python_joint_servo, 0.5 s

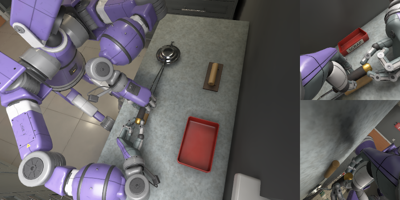R joints 115 35 -86 61 157 -109 149, 497 -78 66, -22 98 0, -89 -20 -41, 17, tips 15 30 125, 24 62 126, 6 63 126, -10 40 66. L joints 140 17 -92 114 69 -99 107, 487 -24 71, 0 0 -100, -98 -22 0, 20, tips 15 -27 124, 21 -62 126, 4 -63 125, -13 -62 121. Torso joints 293. Base. Camera 714 -174 633, -35 30 -89, 84 52 -16
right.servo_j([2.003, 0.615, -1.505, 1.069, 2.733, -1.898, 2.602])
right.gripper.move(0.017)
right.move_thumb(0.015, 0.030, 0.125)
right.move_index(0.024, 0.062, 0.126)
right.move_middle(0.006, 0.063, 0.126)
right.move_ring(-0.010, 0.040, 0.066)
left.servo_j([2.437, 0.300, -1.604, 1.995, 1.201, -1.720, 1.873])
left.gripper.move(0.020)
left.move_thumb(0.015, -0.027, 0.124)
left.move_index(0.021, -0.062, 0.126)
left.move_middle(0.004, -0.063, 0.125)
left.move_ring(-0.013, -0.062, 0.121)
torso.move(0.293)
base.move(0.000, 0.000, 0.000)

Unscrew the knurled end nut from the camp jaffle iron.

right.servo_j([2.016, 0.629, -1.516, 1.095, 2.720, -1.872, 2.564])
right.gripper.move(0.000)
right.move_thumb(0.017, 0.048, 0.119)
right.move_index(0.022, 0.054, 0.123)
right.move_middle(0.005, 0.054, 0.122)
right.move_ring(-0.010, 0.040, 0.063)
left.servo_j([2.437, 0.299, -1.604, 1.995, 1.201, -1.721, 1.876])
left.gripper.move(0.005)
left.move_thumb(0.016, -0.041, 0.121)
left.move_index(0.021, -0.054, 0.123)
left.move_middle(0.004, -0.057, 0.124)
left.move_ring(-0.013, -0.061, 0.120)
